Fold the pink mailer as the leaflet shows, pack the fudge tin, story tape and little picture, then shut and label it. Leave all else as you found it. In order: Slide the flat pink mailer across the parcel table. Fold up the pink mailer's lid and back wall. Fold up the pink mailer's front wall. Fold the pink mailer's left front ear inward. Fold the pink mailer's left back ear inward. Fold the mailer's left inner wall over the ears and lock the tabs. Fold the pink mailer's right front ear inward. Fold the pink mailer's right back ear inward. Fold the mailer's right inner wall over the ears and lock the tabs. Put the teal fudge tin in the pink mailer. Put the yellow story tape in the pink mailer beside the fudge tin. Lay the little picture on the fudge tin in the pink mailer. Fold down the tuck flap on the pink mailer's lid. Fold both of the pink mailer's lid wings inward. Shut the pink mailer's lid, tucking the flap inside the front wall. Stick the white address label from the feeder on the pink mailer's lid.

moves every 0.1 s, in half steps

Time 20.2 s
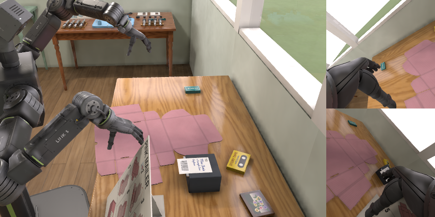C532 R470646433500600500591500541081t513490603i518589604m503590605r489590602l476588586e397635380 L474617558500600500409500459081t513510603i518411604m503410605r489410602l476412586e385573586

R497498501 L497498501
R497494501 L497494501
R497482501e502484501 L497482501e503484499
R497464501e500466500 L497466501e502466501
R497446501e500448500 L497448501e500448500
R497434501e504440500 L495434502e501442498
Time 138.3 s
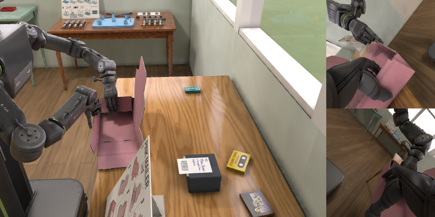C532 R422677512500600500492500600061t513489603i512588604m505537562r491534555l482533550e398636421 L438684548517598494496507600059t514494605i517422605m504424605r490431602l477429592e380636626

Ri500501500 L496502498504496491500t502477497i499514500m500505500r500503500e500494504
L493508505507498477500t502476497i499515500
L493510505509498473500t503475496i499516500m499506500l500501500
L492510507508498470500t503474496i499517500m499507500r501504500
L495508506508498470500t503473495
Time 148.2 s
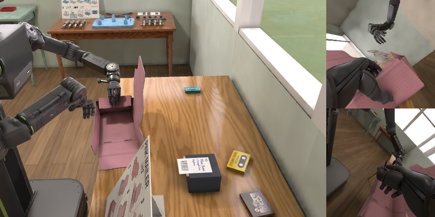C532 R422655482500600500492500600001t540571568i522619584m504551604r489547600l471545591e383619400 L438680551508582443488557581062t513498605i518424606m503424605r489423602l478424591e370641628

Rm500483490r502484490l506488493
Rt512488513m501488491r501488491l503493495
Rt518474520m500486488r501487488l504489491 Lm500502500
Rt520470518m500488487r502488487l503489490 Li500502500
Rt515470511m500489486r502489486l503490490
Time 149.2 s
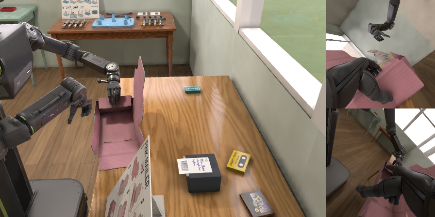C532 R422655482500600500492500600046t554512597i522619584m504522573r493519569l482521568e383619400 L438680551508582443488557581062t512498604i518424605m503424605r489423602l477423591e370641628

Rt480492505m500502494r500501494l500500495
Rt479497504m500502494r500502495l500500495 Lt500499500
Rt476499504m500502495r500502495l500501495 Li500501501m500501500
Rt477501502m500502495r500502495l500501495
Rm500503495r500503495l500501495
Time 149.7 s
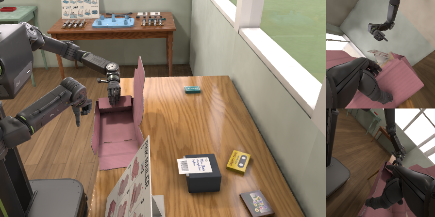C532 R422655482500600500492500600055t518505605i522619584m504526564r493522560l481522559e383619400 L438680551508582443488557581062t512498604i518424605m503424605r489423602l477423591e370641628

Rt492509500m500503495r499503495l500502495 Lm501502500
Rt497521500m500503495r499503496l500502495
Rt500531498m500503496r499503496l500502496
Rt503538489m500504496r500503496l500503496
Rt507541478m500504496r500504496l500503496
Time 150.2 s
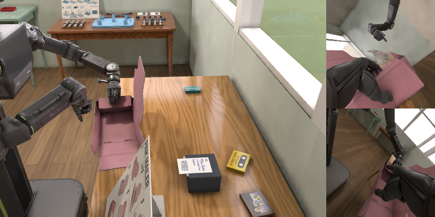C532 R422655482500600500492500600022t514540600i522619584m504531556r492527553l480526551e383619400 L438680551508582443488557581062t512498604i518424606m504424605r489423602l477423591e370641628

Rt508536474m500504497r500504496l500503496
Rt506524478m500502498r499504497l500503496
Rt503512485l500504497 Lm500501500
Rl500503498 Lt501500500m499501500
Rl500502499
Li500501500
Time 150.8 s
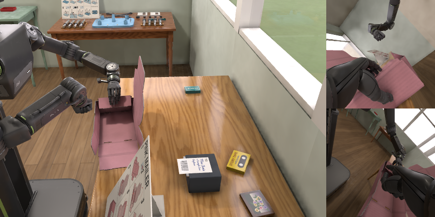C532 R422655482500600500492500600000t522570574i522619584m504534554r491532549l480531546e383619400 L438680551508582443488557581062t513498604i518424606m503424605r489423602l477423591e370641628

hold
hold
R536508482504504497500 Lt499500500
R573514464508508493500
R601520451511512490500
R610522447512514488500e508506506
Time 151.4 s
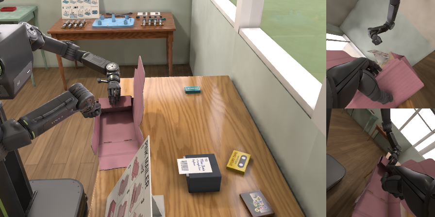C532 R434657477503600505497495600000t522570573i522619583m504534554r491532549l480531546e383620400 L438680551508582443488557581062t512498604i518424605m503423605r489423602l477423591e370641628

R613522446512514488500 Lm501502500
R613522446511516487500
R613522446511516487500
R613522446512516488500
R615524446512514488500 Li500501499
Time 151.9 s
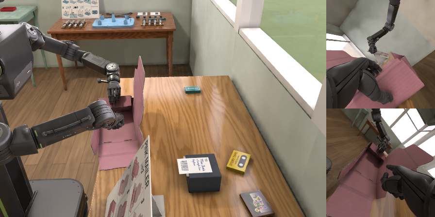C532 R458662465511599513507486599000t522570573i522619583m504534554r491532549l480531546e387623403 L438680551508582443488557581062t512498604i518424605m504424605r489423602l477423591e370641629

R615522451510514489500
R619518469507512490500 Lm500501500
R622510492
R604504528503504495500 Lt500499500i500500501
R578500555e572492581
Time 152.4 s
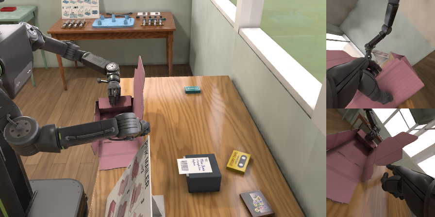C532 R482665463516597518512480597000t522570573i522620583m504534554r491532549l480531546e400627417 L438680551508582443488557581062t512498604i518423605m504424605r489423602l477423591e370641629

R533496556 Lm499501500
R495492538
R472492516
R466492501
R466494497 Li500501500
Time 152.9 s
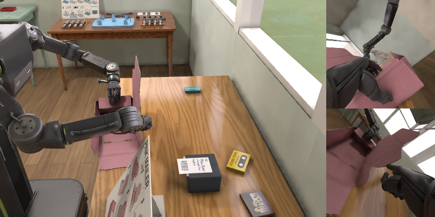C532 R481664468517597517512481597000t522570573i522620583m504534554r491532549l480531546e402626419 L438680551508582443488557581062t512498604i518423605m503423605r489423602l477423591e370641628

R464494496 Li500501500
R464494496
R464496496
R465498494 Lt501500500i500501500
R468500493 Lm501502499
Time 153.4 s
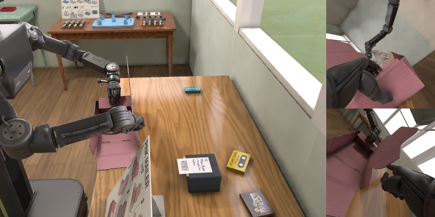C532 R474664467517597517512481597000t522570573i522620583m504534554r491532549l480531546e397626413 L438680551508582443488557581062t512498604i518424605m503424605r489423602l477423591e370641628

R483500498
R502498501
R515498505 Lm500501500
R520498505
R522498504 Lm500500501
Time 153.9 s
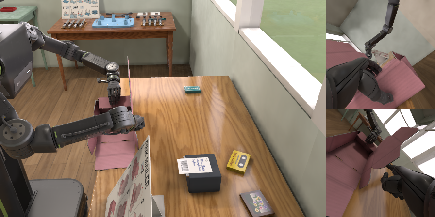C532 R475664468517597517512481597000t522570573i522620582m504534554r491532549l480531546e397627413 L438680551508582443488557581062t513498604i518424605m504424605r489423602l477423591e370641628

R521500503
R521500503
R523500502 Lt500499501
R530500492
R533502478
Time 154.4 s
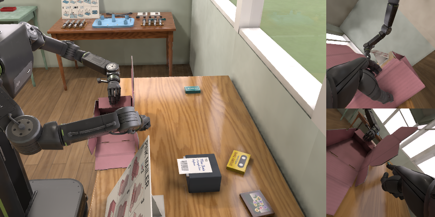C532 R481664468517597517512481597000t522570573i522620582m504534554r491532549l480531546e401627418 L438680551508582443488557581062t513498605i518424605m504424605r489423602l477423591e370641628

R508502455 Lm499500500
R474500439 Lt500497500i500503500m500501500r500504500l500503501
R428498441e438494430 Lt500494500i500505500m500502500r500506500l500505501
R396498457497502501500e415492414 Lm500503500
R378498481494502504500e408484415 Lt500494500m500503500r500504500l499502500
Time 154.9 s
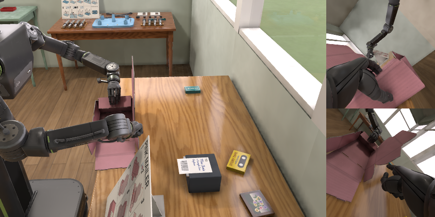C532 R471664457518597516513481597000t522570573i522620582m504534554r491532549l480531546e394626410 L438680551508582443488557581060t513497605i518426605m504425605r489428602l478430593e370641629

R372498503490504506500e409476425 Lt500494500i500504500m500503500r500501500l499500499
R372498525484506510500e427466440 Lt500493500l499499499
R374496541480510515500 Lm500503500l499499498
R377496552476512517500 Lt500495500
R377494556476512517500 Lt500497500i500502500m500502500
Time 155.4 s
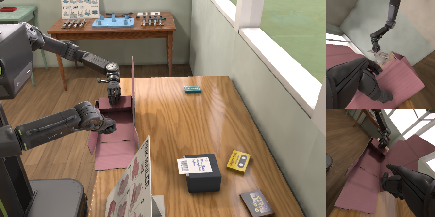C532 R446664463510599502520496598000t522570573i522620582m504534554r491532549l480531546e379619397 L438680551508582443488557581058t513497605i518426605m504426605r489428602l477431592e370641628

R380494560474512516500 Lt500498500
R380492560474512516500 Li500501500m500501500l500499500
R381494563473512518500 Lt500499500
R389494560474512516500
R422496542481508511500 Lt500499500
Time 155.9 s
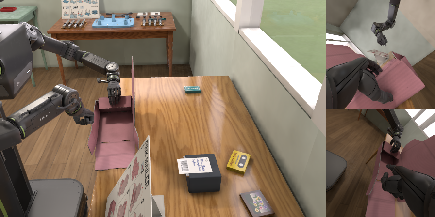C532 R423663474499599485526515595000t522570573i522620582m504534554r491532549l480531546e378618397 L438680551508582443488557581059t513497605i518426605m504426605r489428602l477430592e370641628

R458496522
Li500501500
hold
hold
hold
R490508540500502500500 Lt500499500
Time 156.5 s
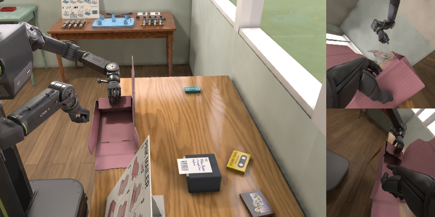C532 R418663476497598480528520594000t522570573i522620582m504534554r491532549l480531546e379618398 L438680551508582443488557581059t513497605i518426605m504426605r489428602l477430592e370641628

R481518577e556536545
R474524610500504500500e582538564
R474524618500504500500e592524576 Lt500499500
R473524620e595514584
R474526618502504501500e593502592 Lm500501500
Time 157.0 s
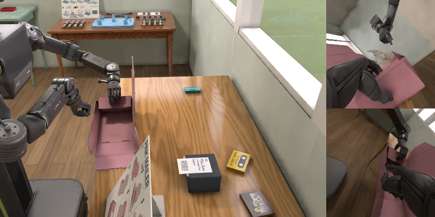C532 R414667496496598480530520593000t522570573i522620582m504534554r491532549l480531546e395624410 L438680551508582443488557581060t513498604i518426605m504426605r489428602l477430592e370641628

R475528617e587500600
R476532610501504498500e580494601
R482544584e554506582
R490554553
R506546525
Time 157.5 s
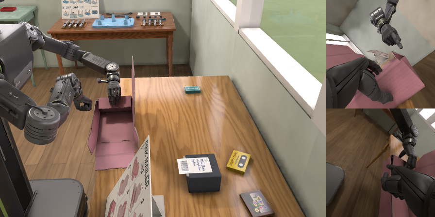C532 R410675516496598480532521592000t522570573i522620582m504534554r491532549l480531546e409625428 L438680552508582443488557581060t513497604i518426605m504425605r489428602l477430592e370641628

R520530510
R523512502
R520502501502500501500
R515498501
R513496502
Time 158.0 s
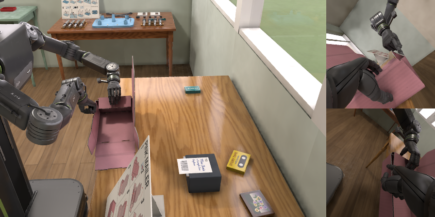C532 R414679518495598481532520593000t522570573i523620582m504534554r491532549l480531546e410626430 L438680551508582443488557581060t513498604i518426605m504425605r489428602l477430592e370641628

R513496502
R513496502
hold
hold
hold
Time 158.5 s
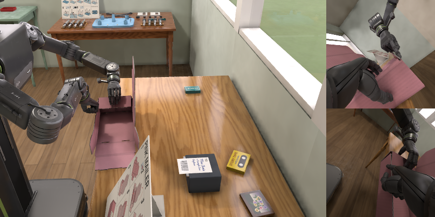C532 R417679518495598481532520593000t522570573i523620583m504534554r491532549l480531546e410626430 L438680552508582443488557581059t512498604i518427605m504426605r489428602l477430592e370641628

hold
hold
hold
R499498497
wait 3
L501500494511502501500
L502502487521502501500
L502502486531502504500
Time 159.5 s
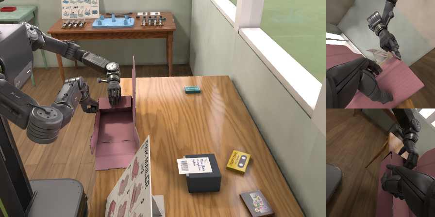C532 R417679518495598481532520593000t522570573i523620583m504534554r491532549l480531546e410626430 L438680551508583445488555583059t512498604i518427605m504426605r489428602l477430592e371640628

L503504484533502505500
L502504486533502505500
L501504485531502504500
L501502489523500502500
hold
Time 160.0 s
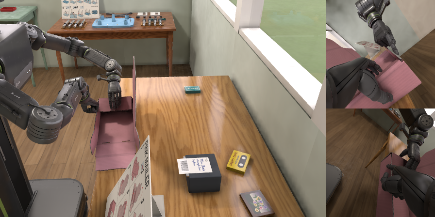C532 R417679518495598481532520593000t522570573i522620582m504534554r491532549l480531546e410626430 L439682549504594467488533594059t513498604i518427605m504426605r489428602l477430592e378635628

L499498497
hold
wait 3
L496500498
L495498497
hold
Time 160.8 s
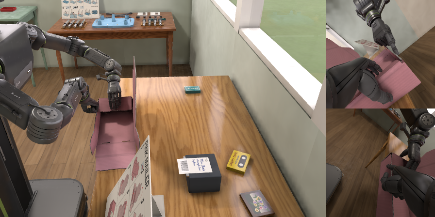C532 R417679518495598481532520593000t522570573i523620582m504534554r491532549l480531546e410626430 L439682549504595469487531594059t512498604i518427605m504426605r489428602l477430592e378635628

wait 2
Lt501499500
hold
L498500499502500501500t501497501
L497498496508500502500t501491501i500504501m500502500r500501500
L498496495514500502500
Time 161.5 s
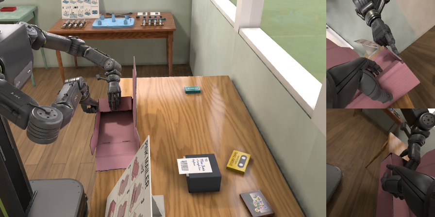C532 R417679518495598481532520593000t522570573i523620583m504534554r491532549l480531546e410626430 L438682549503596471487529595056t513496605i518428605m504427605r489429602l477430592e378634628

L499496493519502502500l500501500
L501494494521500501500i500504500m500502500r500501500
L501494494521500501500t500496500
L501494494521500501500t500495500i500504500r500501500e525478494
L500494496521500501500t500494499i500505499m500502499r500501500
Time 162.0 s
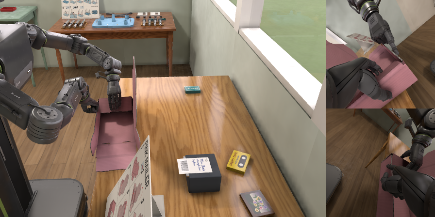C532 R417679518495598481532520593000t522570573i522620582m504534554r491532549l480531546e410626430 L439681548502599485487515598052t513493605i518429606m504428605r489430602l477431592e383631627

L498494495523500502500t500492499
L498494495522500504500t500490499i499507499m500504499r500502500l500502500
L501494494521500503500t501488499i499508500m500505500l500504500
L500496496514500502500t500492499i500507500m500505500l500505500
Lt500495499m500504500r500501500l500505500
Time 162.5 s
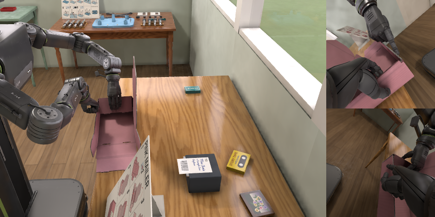C532 R417679518495598481532520593000t522570573i522620582m504534554r491532549l480531546e410626430 L439680548500600499487501599040t513486605i517434605m504433605r489432602l477434592e388628625

Lt500498500i500505500m500504501l500505500
Lt500499500i500504500m500503500
Li500503500m500502500
Lt500499500
L497502501501500494500t500487498i500507499m500502500r500502500
L496510503503500484500t501477495i500513497m500505499r500503500
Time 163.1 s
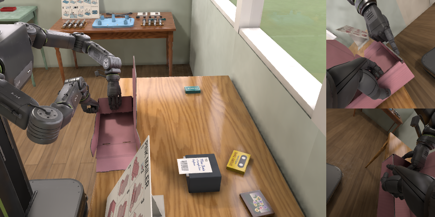C532 R417679518495598481532520593000t522570573i522620582m504534554r491532549l480531546e410626430 L439681548500600500487500599039t513487605i518437605m504436605r490432602l477439592e388628625

L494516504505500476500t501476494m500506499
L494520504505500471500t501479494i499515496m500509498r500503499l500504500
L493516505504500469500i499515496m500508498r500504499l500506500
L493510505504500469500t501490497i499515496m500508499l500506500
L493504505505500467500t502489496i500515495m500507499r500503500l500505500
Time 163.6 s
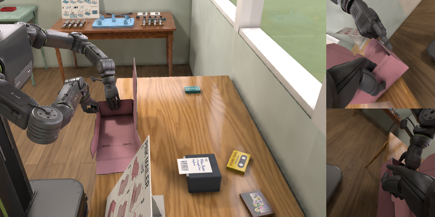C532 R417679518495598481532520593000t522570573i522620582m504534554r491532549l480531546e410626430 L439684549520598503487500599009t512468601i517447604m504446603r490438601l476444592e383629628

L493502505505504467500t502486495i500515495r500503500l500504500
L490500506503508466500t503483494i499515495m500506499l500504500
L490502506502510468500t503482492i499516494m500506498r500503500
L490502506503512470500t503480491i499517493m500507497r500503500l501503500
L492502507503512475500t503479491i499519492m500509497r500503500l501503500
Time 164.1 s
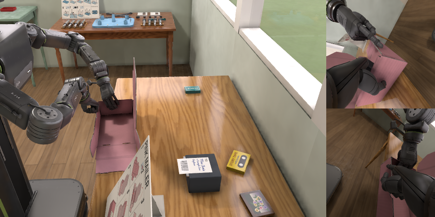C532 R417679518495598481532520593000t522570573i522620582m504534554r491532549l480531546e410626430 L438684550542591503492500600006t513467602i519450604m503449604r490442601l476449592e377630631

L493502505502510481500t503478490i498519492r500503500
L494502504501508489500t502477489i496520491m501508497r500503500l500502500
L496502503t502476487i495520490m501508496r500503499l500502500
Lt503475486i498523489m501510495r500503499l500503500
hold
